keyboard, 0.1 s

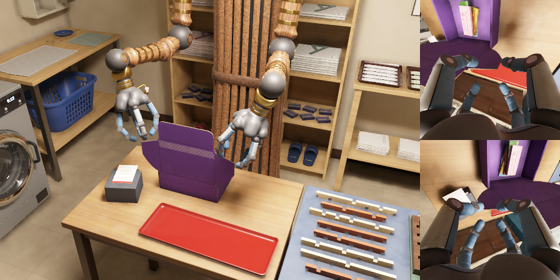R -254 785 1258, 28 91 -30, 31 -38 -87, 47, tips 0 -33 179, 34 0 179, 0 34 179, -33 0 179. L 78 784 1125, -41 91 -2, 82 38 42, 77, tips 0 48 179, 49 0 179, 0 -49 179, -49 0 179. Base. Camera 1026, 0 54 84, 100 0 0

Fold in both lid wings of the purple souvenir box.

R> d4 f8 s1 x7 thumb 0 2 0 index -1 0 0 middle 0 -2 0 ring 1 0 0 L> a3 f9 w1 x10 thumb 0 -2 0 index -3 0 0 middle 0 2 0 ring 2 0 0
